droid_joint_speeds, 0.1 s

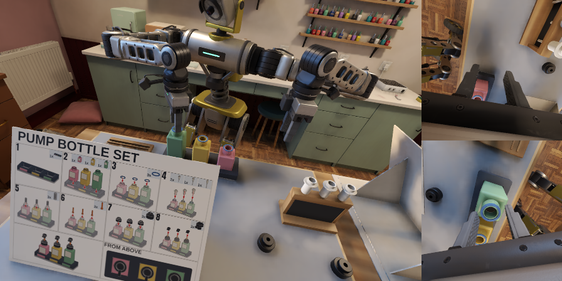R joints 93 7 -84 88 -87 97 -58, 409 40 181, 0 0 -100, -65 -76 0, 45. L joints 108 89 -87 124 -77 107 -31, 305 367 224, 0 0 -100, 93 36 0, 43. Torso joints 382. Base. Camera 837 343 533, -73 -30 -62, -45 88 11

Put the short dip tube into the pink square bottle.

[0.03, 0.60, 0.11, 0.68, 0.13, 0.10, 0.09, 0.59, -0.13, -0.07, 0.02, -0.85, -0.31, 0.05, 0.14, 0.69, 0.000, 0.000, 0.000, 0.00]
